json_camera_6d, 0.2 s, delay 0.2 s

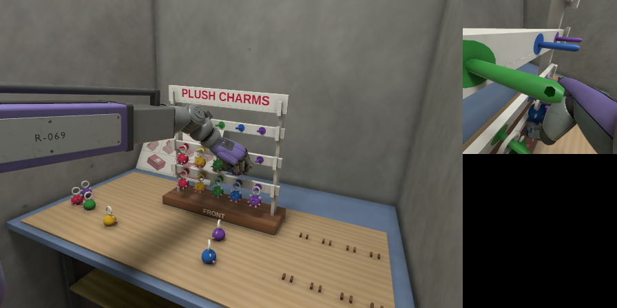R 17 45 904, 11 70 70, 96 11 -25, 43, tips 15 18 122, 24 77 123, 6 77 122, -9 31 78, -19 32 70. Base. Camera 515, 4 -95 -30
{"arm": {"position": [0.017, 0.045, 0.904], "rotation": [0.255, -0.701, 0.666, 0.961, 0.109, -0.253], "gripper": 0.043, "thumb": [0.015, 0.018, 0.122], "index": [0.024, 0.077, 0.123], "middle": [0.006, 0.077, 0.122], "ring": [-0.009, 0.031, 0.078], "little": [-0.019, 0.032, 0.070]}, "base": [0.000, 0.000, 0.000]}

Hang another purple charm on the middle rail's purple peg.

{"arm": {"position": [0.013, 0.048, 0.895], "rotation": [0.255, -0.701, 0.666, 0.961, 0.109, -0.253], "gripper": 0.047, "thumb": [0.015, 0.017, 0.122], "index": [0.024, 0.078, 0.123], "middle": [0.006, 0.079, 0.123], "ring": [-0.009, 0.031, 0.078], "little": [-0.018, 0.032, 0.071]}, "base": [0.000, 0.000, 0.000]}
